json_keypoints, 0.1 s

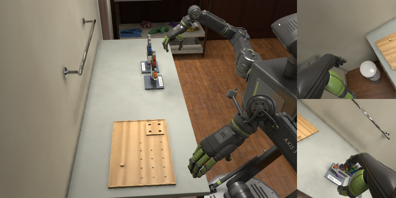R 260 -601 275, 0 -3 -100, 98 -19 1, 55, tips 15 12 124, 24 82 125, 6 82 125, -10 40 66, -22 39 60. L 455 223 336, 0 0 -100, -100 0 0, 96, tips 15 12 123, 21 -106 124, 4 -106 125, -13 -107 122, -28 -104 102. Base. Camera 758 646 949, -21 -76 -61, -96 28 -1
{"right": {"points": [259.4, -597.3, 394.6, 222.9, -593.5, 274.4, 296.3, -607.5, 274.9], "thumb": [14.6, 12.0, 124.4], "index": [23.7, 81.6, 125.5], "middle": [6.3, 81.8, 125.4], "ring": [-10.1, 40.1, 66.2], "little": [-21.7, 38.7, 59.7]}, "left": {"points": [455.2, 222.3, 456.2, 397.0, 222.5, 336.3, 513.0, 222.6, 336.2], "thumb": [15.0, 12.0, 123.1], "index": [21.1, -105.7, 124.2], "middle": [4.0, -106.2, 125.3], "ring": [-12.6, -106.9, 121.5], "little": [-28.2, -104.4, 102.2]}, "base": [0.0, 0.0, 0.000]}

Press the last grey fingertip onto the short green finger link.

{"done": true}
